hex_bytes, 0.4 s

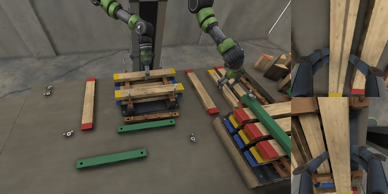R 12 535 650, -1 100 1, -18 -1 98, 54, tips 0 -36 145, 12 35 146, -12 36 146. L 501 602 617, 0 100 0, 98 0 18, 45, tips 0 31 145, 12 -31 146, -12 -31 146. Base. Camera 629, 2 75 66, 100 -3 0

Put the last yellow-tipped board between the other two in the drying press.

82181375381880581D8FA8008008008008008008008008008077E076C80380381CC398007A27DA8008477EA8008477EB800800800
